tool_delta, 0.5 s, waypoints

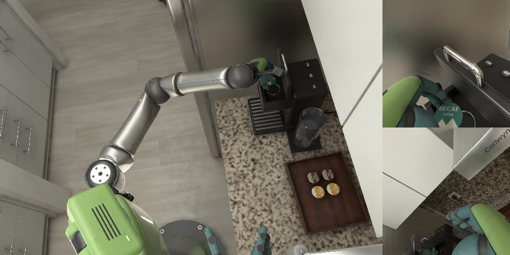R -15 733 79, -2 6 100, 98 21 1, 96, tips 15 -12 123, 21 106 124, 4 106 125, -13 107 122, -28 104 102. L 116 1014 610, 34 94 -7, -17 -1 -99, 32, tips 15 -21 124, 24 -69 125, 6 -69 125, -10 -43 56, -22 -42 51. Camera 2213, -14 91 40, 99 15 0

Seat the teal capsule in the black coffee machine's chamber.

R500500500 L503493540500502500485t501488498i499507499m500505499r500500500l501500500
